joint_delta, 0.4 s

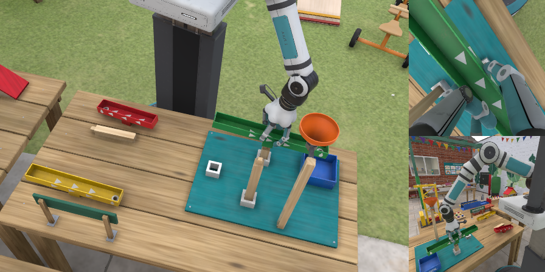R joints -71 59 86 -9 47 -25, 269 504 178, 5 -22 -97, -22 95 -23, 69, tips 0 28 100, 30 -11 153, 31 38 153, -31 39 153, -31 -10 153. Torso joints 815. Base. Camera 1148 638 1193, -58 -24 -78, -45 89 6

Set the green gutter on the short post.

R500516488498499503484t500500500i488504496m490494499r510494499l512504496 B500500500
